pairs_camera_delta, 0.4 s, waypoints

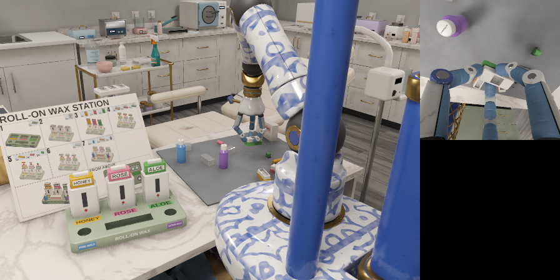R 136 -8 1291, -1 92 40, 96 -11 26, 24, tips 0 -20 145, 16 9 147, -18 11 146. Base. Camera 622, 1 -92 -39

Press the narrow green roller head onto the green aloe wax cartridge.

position x=-122 y=-6 z=-116 rotation rx=-0.4 ry=-2.1 rz=-1.6 grip=-14 thumb thumb_x=+0 thumb_y=+5 thumb_z=-2 index index_x=-13 index_y=-4 index_z=-6 middle middle_x=+11 middle_y=-5 middle_z=-5 | base forward=+0 left=+0 turn_left=+0.0
